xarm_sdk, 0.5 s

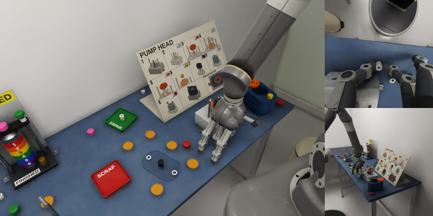R 431 -46 30, -2 5 -100, -34 94 5, 13, tips 0 -19 175, 30 97 176, 0 17 177, -30 95 176. Base. Camera -13 329 703, 70 -23 -68, -37 -92 -7
arm.set_servo_cartesian([431.2, -46.0, 29.9, 177.1, -0.1, -159.8])
arm.set_gripper_position(70)
arm.move_thumb(0.0, -19.0, 175.1)
arm.move_index(30.3, 97.4, 175.6)
arm.move_middle(0.0, 16.8, 177.2)
arm.move_ring(-30.3, 94.5, 176.1)
base.move(0.0, 0.0, 0.0)

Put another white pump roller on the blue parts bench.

arm.set_servo_cartesian([431.5, -46.3, 24.9, 177.2, 0.1, -159.9])
arm.set_gripper_position(0)
arm.move_thumb(0.0, -5.0, 169.1)
arm.move_index(30.3, 97.8, 175.5)
arm.move_middle(0.0, -5.3, 167.2)
arm.move_ring(-30.3, 94.4, 176.1)
base.move(-0.2, 0.0, 0.0)
